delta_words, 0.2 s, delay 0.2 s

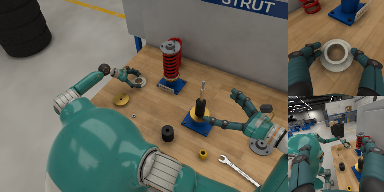R 176 589 420, -69 7 72, 72 12 68, 126, tips 0 -75 146, 12 74 147, -12 74 147. L -159 1050 1001, 78 61 13, 7 12 -99, 77, tips 0 48 146, 12 -46 147, -12 -46 147. Base. Camera 1076, -9 77 63, 99 12 0

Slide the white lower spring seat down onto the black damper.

R right 0 L right 0 tipaway 0 close 24t500480498i500499500m500528498
